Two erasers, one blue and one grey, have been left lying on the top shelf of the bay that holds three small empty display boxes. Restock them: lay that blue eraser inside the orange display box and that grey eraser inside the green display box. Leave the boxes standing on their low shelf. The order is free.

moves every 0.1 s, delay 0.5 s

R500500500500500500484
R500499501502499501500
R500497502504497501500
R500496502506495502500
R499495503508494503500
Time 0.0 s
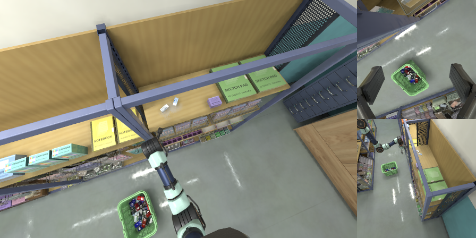C569 R467685275493599511598509480096e506641201

R500493504511493503500
R500491505514491503500
R501489505515490502500
R501488505516490500500
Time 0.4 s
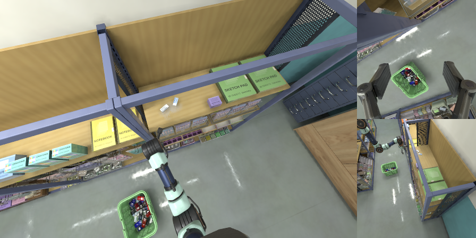C569 R467684275490598516598512485080e508641199

R502488505516491499500
R504487505516491498500
R506485506515491497500
R508483506515492495500
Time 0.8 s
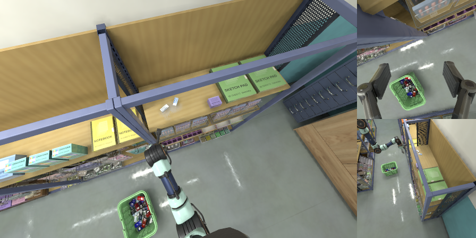C569 R467680277484593533598517501080e511642192

R512481507514496494500
R516478509511499494500
R519476517507504495500
R521475526502510497500
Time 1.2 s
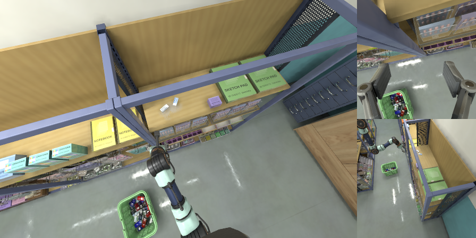C569 R469674280481584551598512518080e515642184

R519476536500514499500
R516480544500515500500
R514484549500515500500
R513487551499514500500
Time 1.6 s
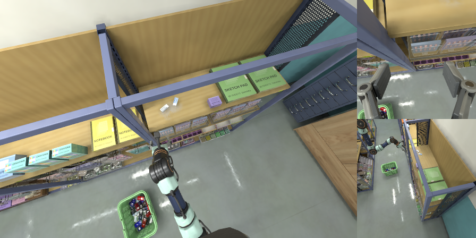C569 R474666283485577562598501522080e517642181

R512489551500513500500
R512490551500512500500
R512491548500511500500
R512492544500509500500
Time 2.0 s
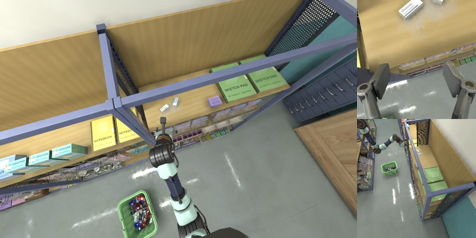C569 R483656302500576565600500500080e509641199

R510496536500507500500
R508501530501505500500
R505505523501503500500
R504506516500502500500
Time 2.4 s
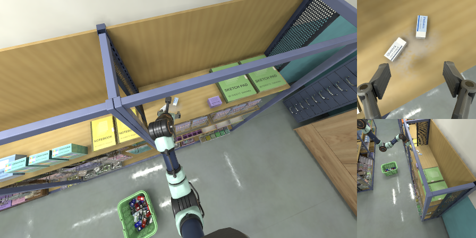C569 R488652321510577563599500485080e505637214

R503505510
hold
hold
hold
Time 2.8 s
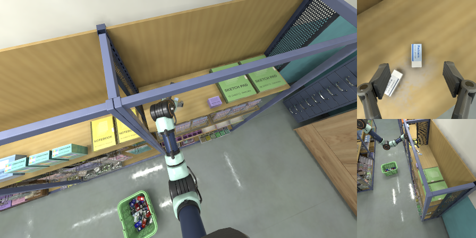C569 R492651337516577562597500475080e502630230

R499502500500500500470
R500508503
R501515506
R501519507
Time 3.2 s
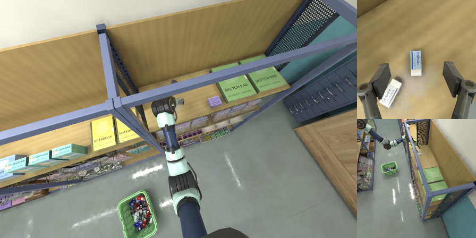C569 R493653339517577562597500474080e502629232

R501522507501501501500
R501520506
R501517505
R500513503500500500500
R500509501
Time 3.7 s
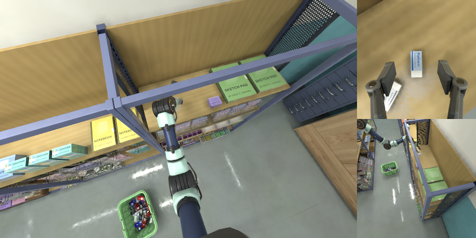C569 R493656341517577562597499474059e502629233

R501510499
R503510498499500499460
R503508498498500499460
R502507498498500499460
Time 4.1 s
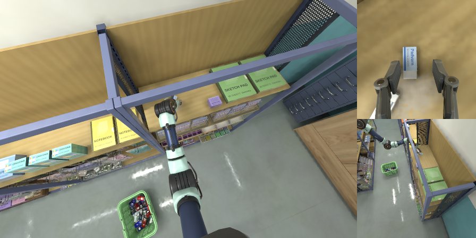C569 R494665344517576563596501473050e502628234

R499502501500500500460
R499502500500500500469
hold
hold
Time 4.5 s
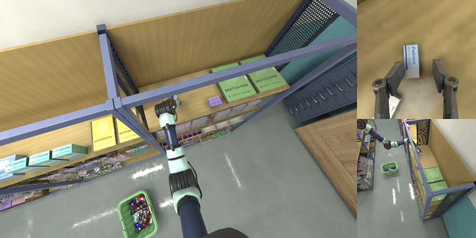C569 R493666345516576563596501474049e502629234

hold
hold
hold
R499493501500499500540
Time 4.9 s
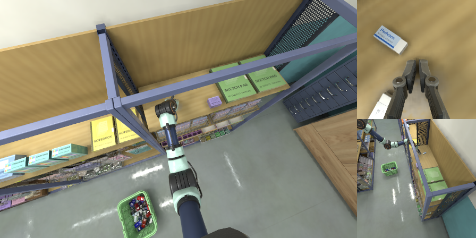C569 R494667344517576562596500473000e502628234

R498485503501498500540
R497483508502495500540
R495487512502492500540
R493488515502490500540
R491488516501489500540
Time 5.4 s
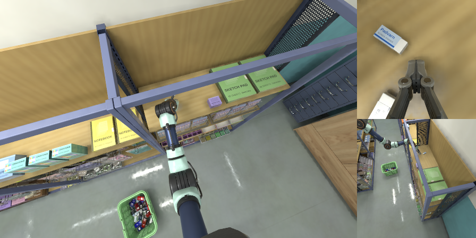C569 R494667344517576562596500474000e502628234

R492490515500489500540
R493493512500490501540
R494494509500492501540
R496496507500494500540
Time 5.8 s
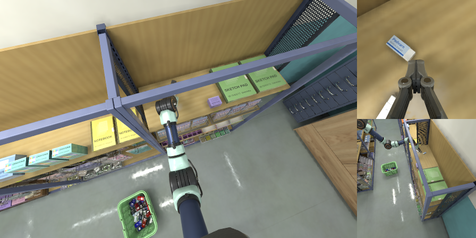C569 R492660349510575566599500484000e503627237

R498497504500496500534
hold
hold
hold
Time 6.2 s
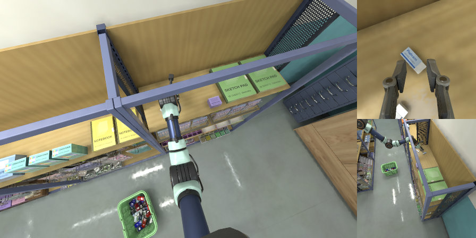C569 R489657354500575567600501499046e503623241

R499509504500500500490
R499518508
R499520508501500500500
R500519506
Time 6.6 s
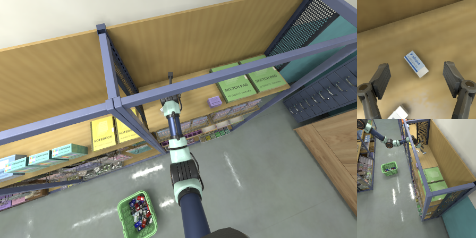C569 R488656355498575567600500502080e503623242

R500515504
R500510503
R500506501
R500504500
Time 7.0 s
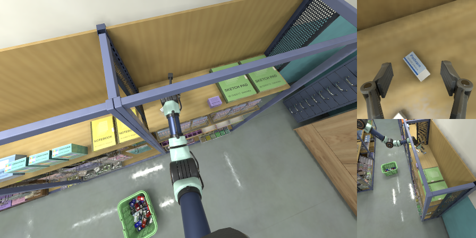C569 R488662358498574567600500502070e503621244

hold
hold
R500500501500500500460
R500500500500500500460
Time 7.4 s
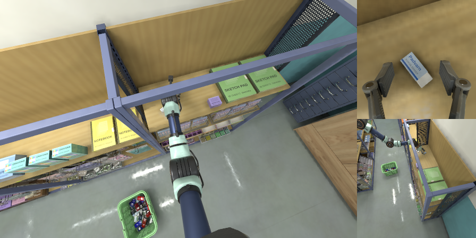C569 R488667359498574567600500502070e503620245

R500500500500500500460
R500501500500500500460
R499501500500500500460
R500502500500500500464
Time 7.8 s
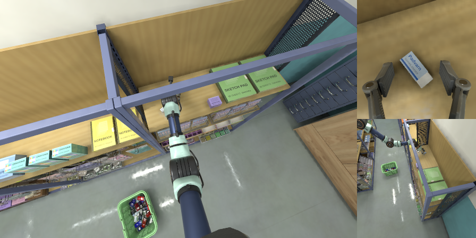C569 R488668360498574567600500502069e503620245

hold
hold
hold
hold
